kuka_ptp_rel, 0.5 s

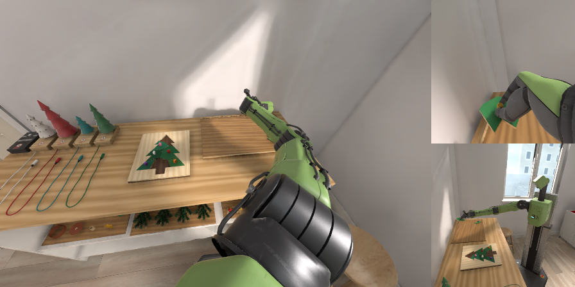R joints 12 65 65 -80 136, 383 -802 91, 37 -62 -69, -76 -63 16, 3, tips 17 33 124, 16 57 125, 7 45 62, -10 44 56. Torso joints 641. Base. Head -49 46. Camera 104 -61 558, 46 -52 -72, -75 -66 0

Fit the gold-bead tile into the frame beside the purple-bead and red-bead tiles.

PTP_REL {A1 8.80, A2 -3.59, A3 -2.08, A4 -18.39, A5 2.92}
GRIP(0.0)
